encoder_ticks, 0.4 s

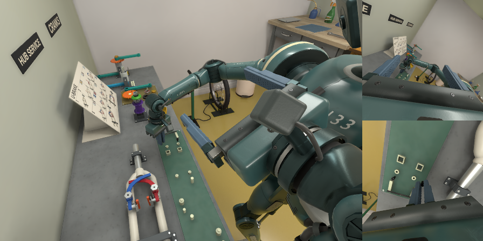R joints 60 53 -72 88 -108 83 -106, 488 -318 893, 0 0 -100, 66 75 0, 8. L joints 54 14 2 139 -100 90 37, 338 69 1357, 38 -92 -7, -85 -37 38, 110. Torso joints 464. Base. Camera 404 309 1518, -1 -77 -63, -100 6 -5
2731,2648,1230,3046,823,2994,844,8,2661,2204,2076,3631,913,3077,2473,110,464,0,0,2048

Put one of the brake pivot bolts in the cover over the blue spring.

2807,2491,1211,2978,817,3057,742,1,2661,2204,2076,3631,913,3077,2473,110,464,0,0,2048
